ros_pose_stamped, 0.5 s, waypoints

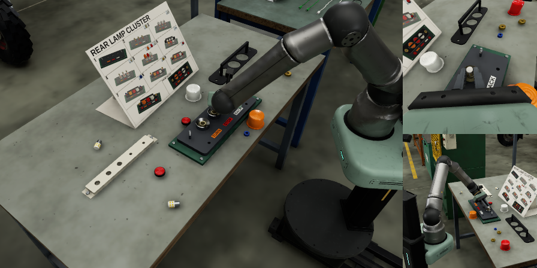R 539 -57 61, -3 -79 -61, -100 4 0, 16. Base. Camera 566 834 810, 5 -69 -73, -100 -7 1
pose: {position: {x: 0.5394, y: -0.0566, z: 0.0615}, orientation: {x: 0.621, y: -0.649, z: 0.305, w: 0.316}}
gripper: {position: 0.0165}
base: {forward: 0.0000, left: 0.0000, turn_left: 0.000}

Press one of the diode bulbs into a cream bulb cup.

pose: {position: {x: 0.5394, y: -0.0564, z: 0.0612}, orientation: {x: 0.621, y: -0.650, z: 0.304, w: 0.316}}
gripper: {position: 0.0390}
base: {forward: -0.0002, left: 0.0001, turn_left: 0.000}
